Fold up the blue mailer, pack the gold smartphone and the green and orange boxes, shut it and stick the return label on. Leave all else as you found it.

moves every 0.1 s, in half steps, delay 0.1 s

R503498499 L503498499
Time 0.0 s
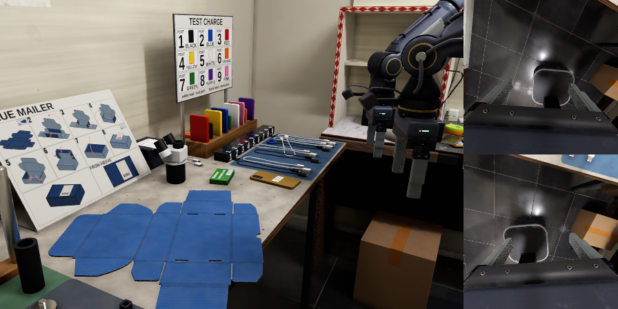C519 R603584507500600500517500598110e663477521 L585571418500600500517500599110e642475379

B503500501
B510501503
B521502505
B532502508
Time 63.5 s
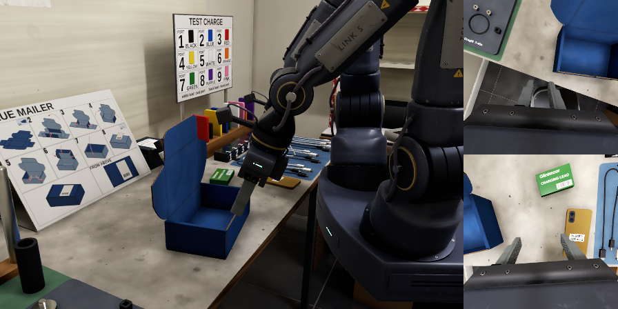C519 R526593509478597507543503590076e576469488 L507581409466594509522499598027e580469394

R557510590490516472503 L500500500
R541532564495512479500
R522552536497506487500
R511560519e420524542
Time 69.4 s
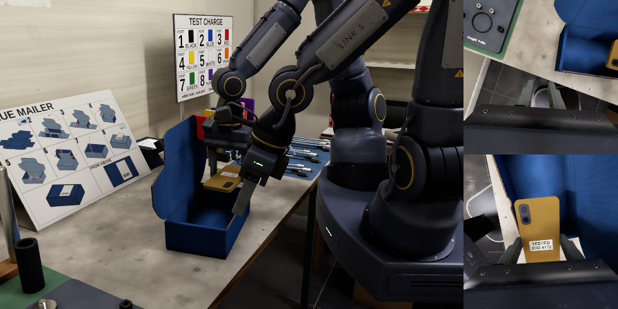C519 R501592469501600500407501537072e551476486 L507580408466594507521500598027e580469394

R470534426499488502500
R485564463500494500500
R496584491
R500588500
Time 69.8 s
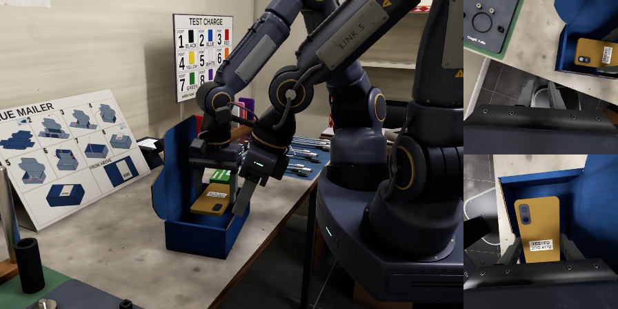C519 R495598453500600500404500527072e542483474 L507580408466594507521500598027e581469394

R501574503e461540476
R502552501499500502510e472530481
R502526501499500502508e484516492
R504510502e494506499
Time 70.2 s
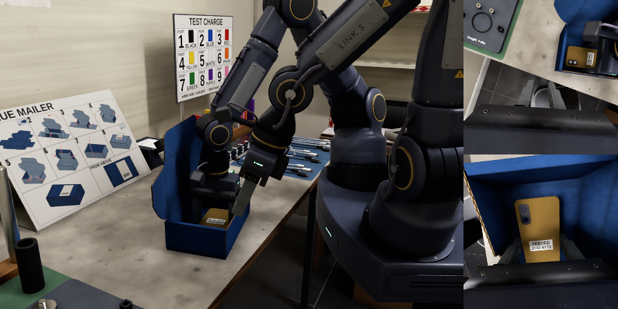C519 R494615453500600500404500527072e534492469 L507580408466594507521500598027e581469394

R501500503e500502500 L502500501
hold
hold
hold
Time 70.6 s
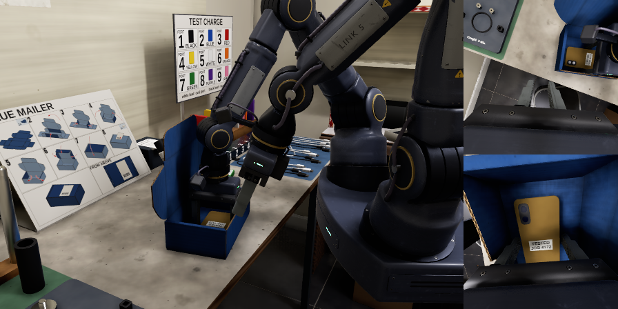C519 R494617453500600500404500526080e533492469 L507580408466594507521500598027e580469394

hold
R503454499
R504408502
R507388508
R512400520
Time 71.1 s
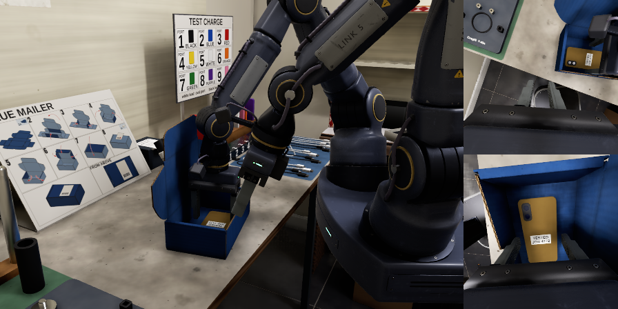C519 R494608453500600500404500526080e538487472 L507580408466594507521500598027e580469394

R524428550
R535460581e542466558
R540484601e536472561
R539494603e530480565
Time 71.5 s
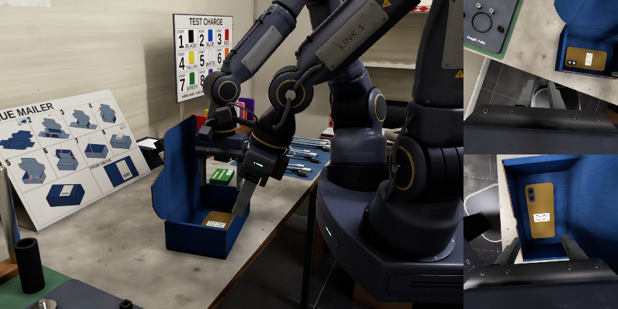C519 R498593460500600500404500526080e549478483 L507580408466594507521500598027e580469394

R535498608e527486566
R528498608e525490565
R521496609500498500500e521492560
R513494610e518496557
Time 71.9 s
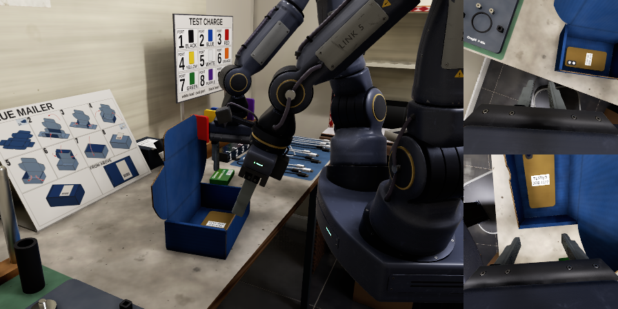C519 R505592482500600500404500526080e556474497 L507580408466594507521500598027e580469394

R506494611
R501494608501498498500
R491494610
R480498609502498501500
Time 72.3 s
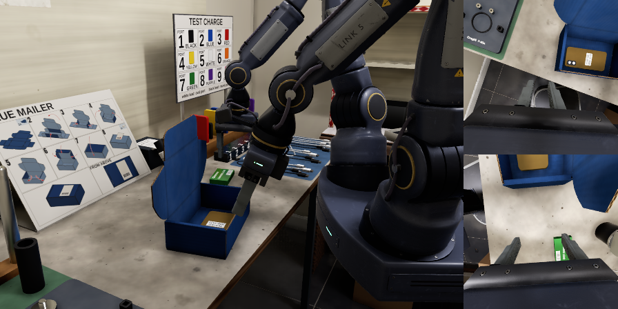C519 R507591508500600499403500525080e559474509 L507580408466594507521500598027e580469394

R463506598502496501500
R452520585
R462554552
R480578526502498501500e427540503
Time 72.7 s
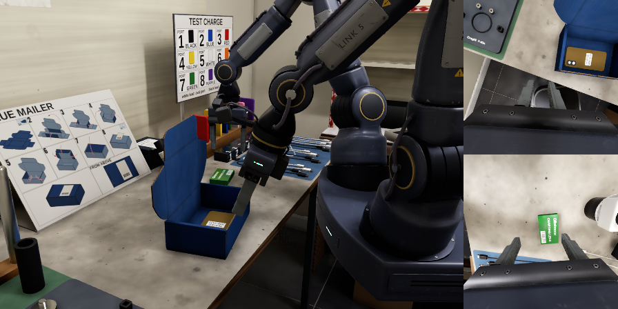C519 R499593529500600499403500523080e552478515 L507580408466594507521500598027e580468394

R492558507e451528500
Re480512499
hold
hold
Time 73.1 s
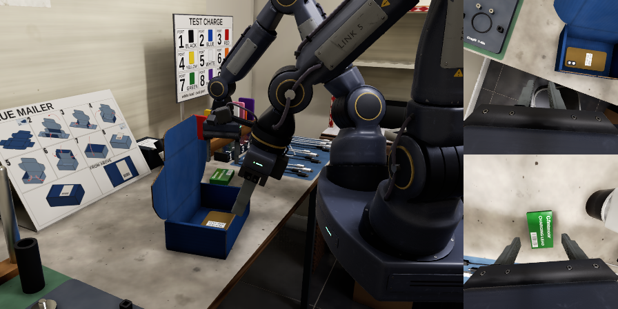C519 R496604532500600500402501522080e542484515 L507580408466594507521500598027e580469394

hold
hold
hold
R501498498
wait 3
R502532501
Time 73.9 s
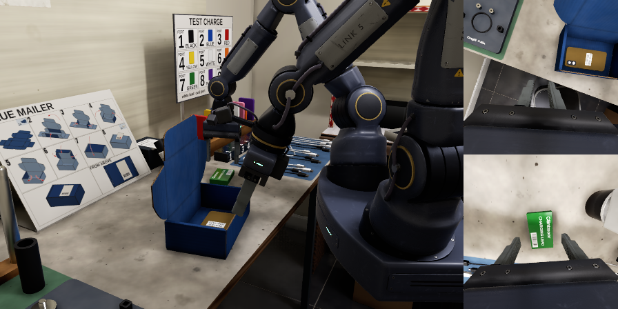C519 R496604532500600500402500522080e542483515 L507580408466594507521500598027e580469394

R504562502500502500500
R504568502
R503550499
R501526498
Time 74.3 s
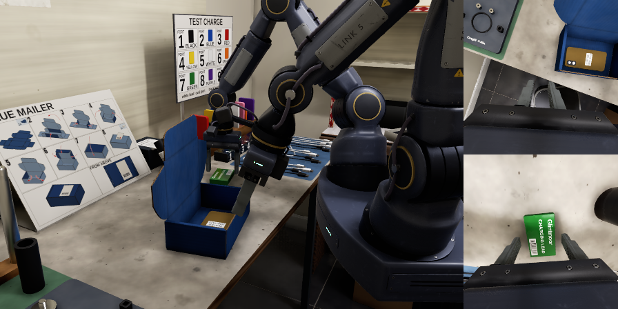C519 R496614533501600500403501523080e535489517 L507580408466594507521500598027e580469394

hold
hold
R503498499500500500460
R503500499500500500460
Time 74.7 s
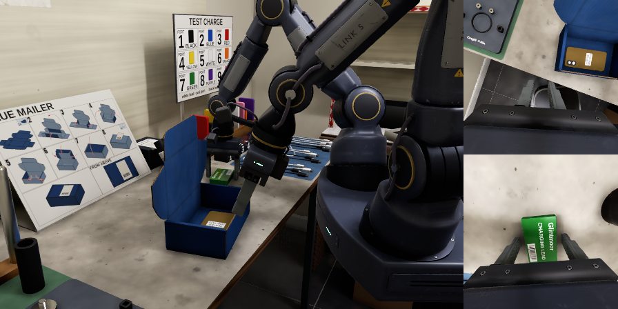C519 R496617532500600500403500523080e533491517 L507580408466594507521500598027e580469394

R503500499500500500460
R501498498500500500460
R501498498500500500460
R500498500500500500490
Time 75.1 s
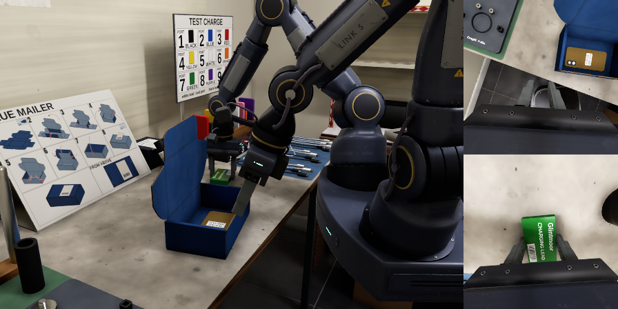C519 R496617532500600500403500523057e533491517 L507580408466594507521500598027e580469394

R502498501500500500490
R503498499500500500490
hold
hold
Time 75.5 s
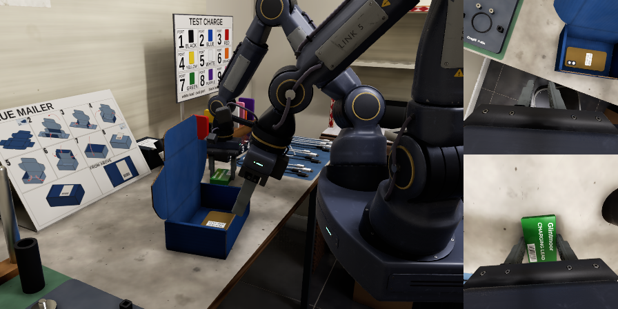C519 R496617532500600500403501523056e533491517 L507580408466594507521500598027e580469394

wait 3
R500452500
R501408498
R505386494e577442481
R514396485e577450481
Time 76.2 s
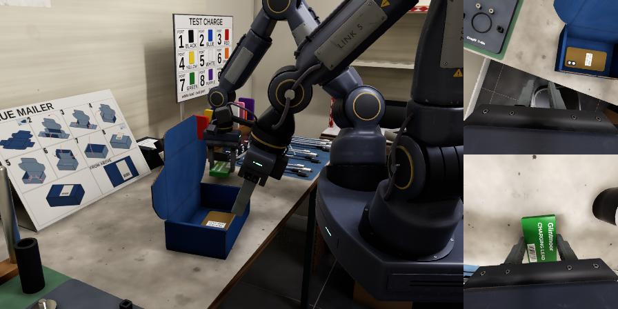C519 R496611532500600500403500523056e539486516 L507580408466594507521500598027e580469394

R531418462500502500500
R548448437
R547476412500502500500
R532494397500502500500
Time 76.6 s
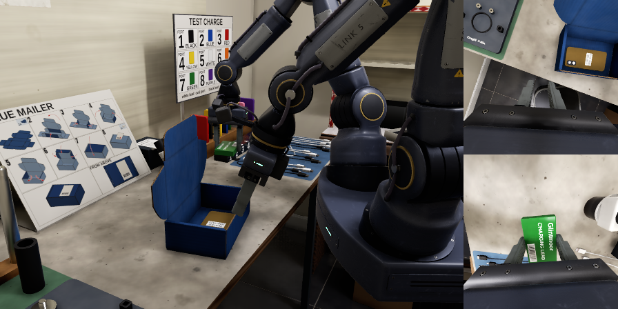C519 R502591525500600500403500524056e556476513 L507580408466594507521500598027e580469394

R519502388
R510504388498502499500
R503504389498502499500e484498447
R496504390
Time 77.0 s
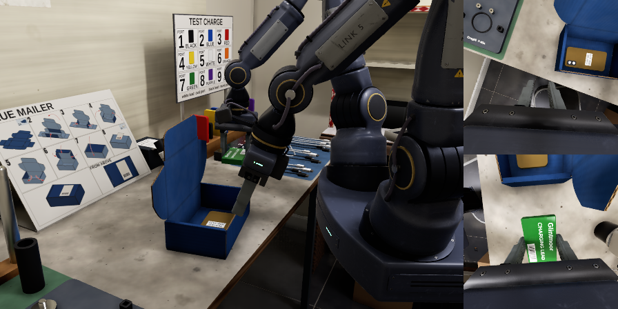C519 R507591503500600500403500525056e559474506 L507580408466594507521500598027e580469394

R488502388500502500500
R479502392
R470504395
R462510402
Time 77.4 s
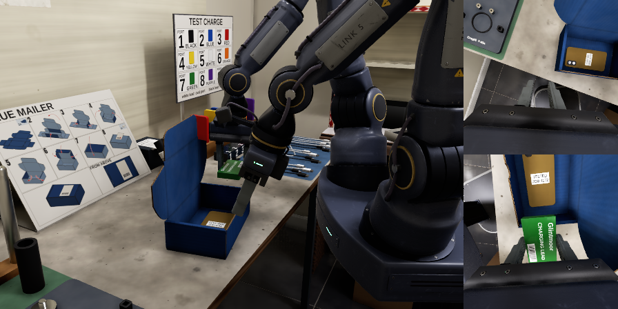C519 R504592480500600500404500527056e554475493 L507580408466594507521500598027e580469394

R468532430
R480560456
R491578482e447538459
R497580496e449540467
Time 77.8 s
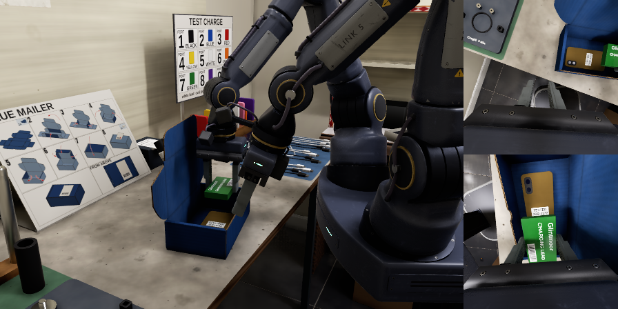C519 R498599464501600500404500527056e545480481 L507580408466594507521500598027e580469394

R501564503
R501546503499500502512
R502522501
hold
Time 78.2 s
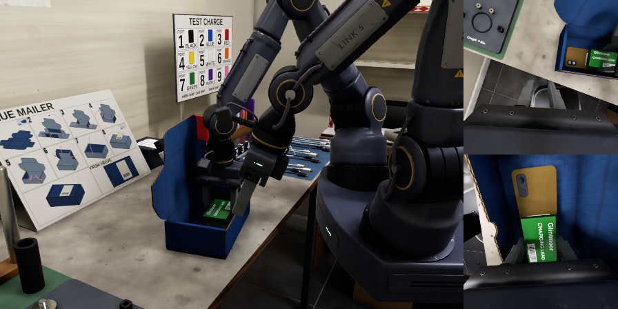C519 R497613463500600500404500527056e536487476 L507580408466594507521500598027e580469394

R502498501
hold
hold
hold
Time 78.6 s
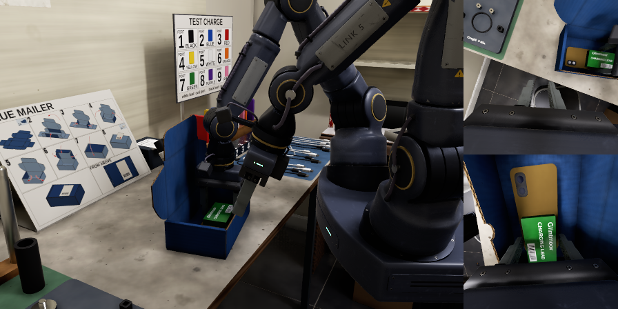C519 R497614463500600500404500527068e535488476 L507580408466594507521500598027e580469394

hold
hold
hold
R504500502
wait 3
R502450501
R505404503500502500500
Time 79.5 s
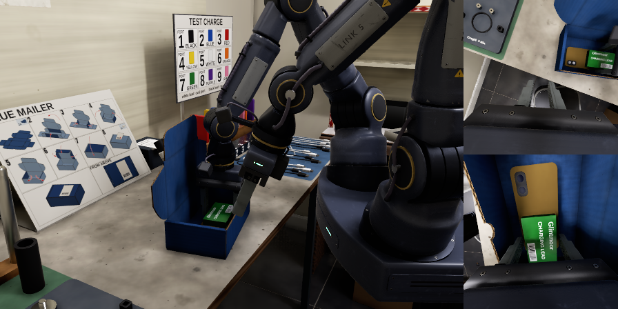C519 R497614464500600500404500527068e535488476 L507580408466594507521500598027e580469394

R513390518496508503500
R524406541495514506500
R535436572490524511500
R544470594486534513503
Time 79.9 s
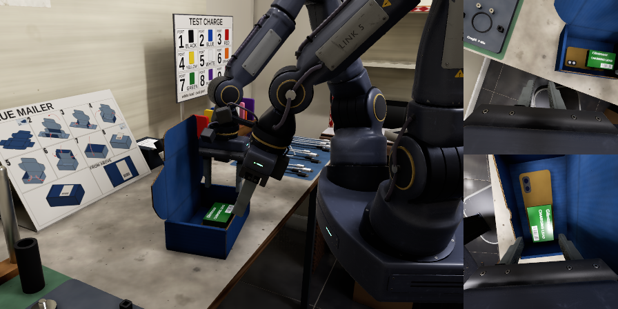C519 R499594467497600498405498532068e550477486 L507580408466594507521500598027e580469394

R538488607484540514500e563478584
R524492611485542517505
R504494612484542519500
R491494614482544518504
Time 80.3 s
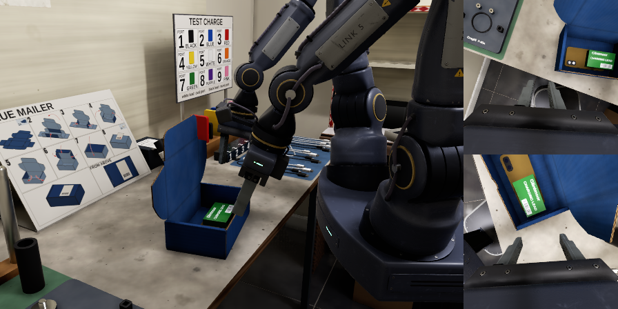C519 R506590489485598489418494556073e564472504 L507580408466594507521500598027e580468394

R479494615482544518500
R470494615484546519503
R468496616484546519500
R468496616484546519504
